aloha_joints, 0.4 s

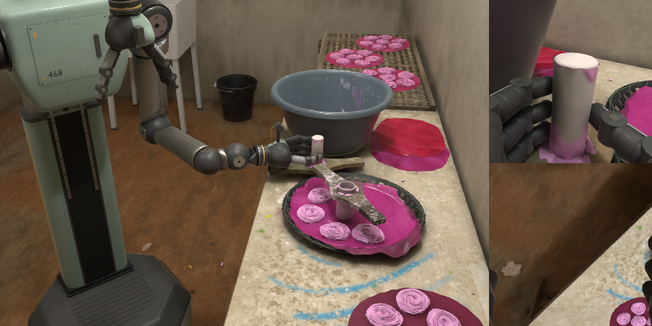R joints 146 2 -118 86 -70 58 80, 486 13 414, 0 0 -100, 0 100 0, 126, tips 0 -75 145, 23 74 147, 0 74 147, -23 74 147. L joints -9 -1 5 106 63 -7 85, 444 547 72, 37 92 -8, 93 -37 1, 26, tips 0 22 144, 23 -21 146, 0 -21 146, -23 -22 146. Torso joints 679. Camera 1435 -361 798, -72 48 -49, 56 82 -2
[-0.160, -0.017, 0.087, 1.848, 1.108, -0.126, 1.479, 0.20, 0.000, 0.022, 0.144, 0.023, -0.021, 0.146, 0.000, -0.021, 0.146, -0.023, -0.022, 0.146, 2.552, 0.033, -2.063, 1.503, -1.224, 1.006, 1.397, 1.00, 0.000, -0.075, 0.145, 0.023, 0.074, 0.147, 0.000, 0.074, 0.147, -0.023, 0.074, 0.147, 0.679]

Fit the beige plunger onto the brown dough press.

[-0.140, -0.040, 0.011, 2.043, 1.181, -0.172, 1.201, 0.09, 0.000, -0.003, 0.132, 0.023, -0.006, 0.141, 0.000, -0.007, 0.141, -0.023, -0.008, 0.142, 2.552, 0.033, -2.062, 1.504, -1.224, 1.005, 1.398, 1.00, 0.000, -0.075, 0.145, 0.023, 0.074, 0.147, 0.000, 0.074, 0.147, -0.023, 0.074, 0.147, 0.679]
